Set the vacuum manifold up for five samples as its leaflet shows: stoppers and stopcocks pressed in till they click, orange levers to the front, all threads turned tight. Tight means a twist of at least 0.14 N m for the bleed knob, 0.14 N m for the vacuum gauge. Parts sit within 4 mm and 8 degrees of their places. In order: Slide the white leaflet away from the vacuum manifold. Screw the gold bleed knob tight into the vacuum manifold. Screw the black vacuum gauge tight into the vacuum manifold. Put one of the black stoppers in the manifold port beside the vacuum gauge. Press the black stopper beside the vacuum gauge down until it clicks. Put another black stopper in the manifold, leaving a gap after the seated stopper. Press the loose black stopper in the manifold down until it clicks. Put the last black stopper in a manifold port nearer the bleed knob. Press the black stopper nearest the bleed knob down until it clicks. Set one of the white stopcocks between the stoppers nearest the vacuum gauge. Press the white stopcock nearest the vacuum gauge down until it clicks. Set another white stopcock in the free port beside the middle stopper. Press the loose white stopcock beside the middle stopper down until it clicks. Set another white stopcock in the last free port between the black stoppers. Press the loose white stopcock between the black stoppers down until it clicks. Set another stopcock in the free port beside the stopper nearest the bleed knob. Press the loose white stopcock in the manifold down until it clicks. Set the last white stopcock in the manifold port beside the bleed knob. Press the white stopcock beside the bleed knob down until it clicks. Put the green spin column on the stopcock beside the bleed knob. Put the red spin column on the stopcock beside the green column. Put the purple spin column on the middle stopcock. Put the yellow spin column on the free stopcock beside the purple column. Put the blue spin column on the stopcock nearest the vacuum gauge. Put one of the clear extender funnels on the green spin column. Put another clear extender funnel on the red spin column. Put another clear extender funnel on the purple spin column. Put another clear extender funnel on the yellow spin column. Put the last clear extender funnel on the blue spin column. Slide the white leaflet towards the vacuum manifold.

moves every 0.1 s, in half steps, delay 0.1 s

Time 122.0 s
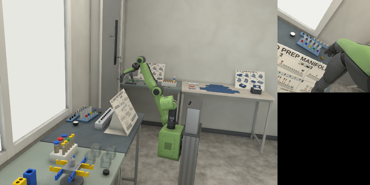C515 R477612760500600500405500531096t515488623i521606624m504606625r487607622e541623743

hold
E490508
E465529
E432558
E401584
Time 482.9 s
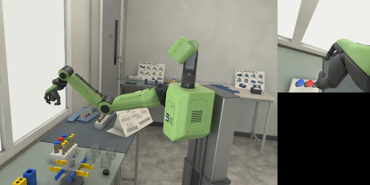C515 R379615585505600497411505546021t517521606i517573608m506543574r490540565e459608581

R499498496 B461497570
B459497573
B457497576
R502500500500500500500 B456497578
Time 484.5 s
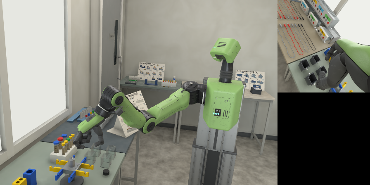C515 R462615465505600502410506457021t517521606i517573608m506543574r490540565e513608527

B474498546
R497500500 B477498540
B481498533
B486499524
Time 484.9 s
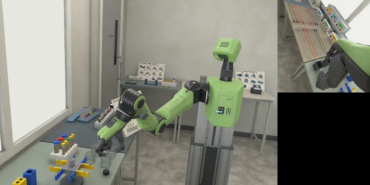C515 R480615457505600503416505446021t517521606i517573608m506543574r490540565e523608524

R499500499 B490499517
R497502500 B494499510
B497499504
R497500500500500500500 B495499502
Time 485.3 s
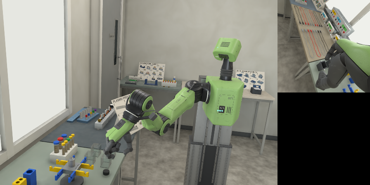C515 R485615456505600503417505444021t517521606i517573608m506543574r490540565e525608524

B488499502
B479499501
B471499497
B464499493
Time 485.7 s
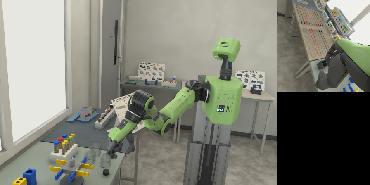C515 R488616461504600503418506442021t517521606i517573608m506543574r490540565e527608531

B458500491
B452500491
B447500492
B441501493
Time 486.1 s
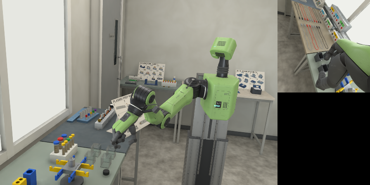C515 R490616484505600503418506442021t517521606i517573608m506543574r490540565e529608551

B437501492
B434501494
B431501495
R502500499 B429502496
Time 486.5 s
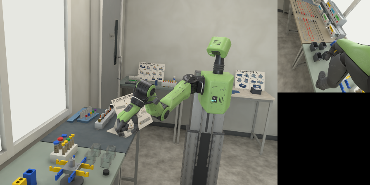C515 R491615511505600503418505443021t517521606i517573608m506543574r490540565e531608579

B428502497
B427502499
B427502500
B429501501
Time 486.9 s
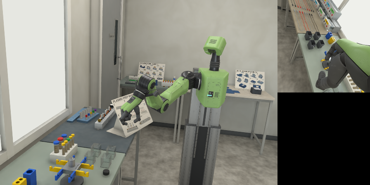C515 R493615543505600503417505444021t517521606i517573608m506543574r490540565e534608612

B431501502
B433501502
B437501502
B441501503
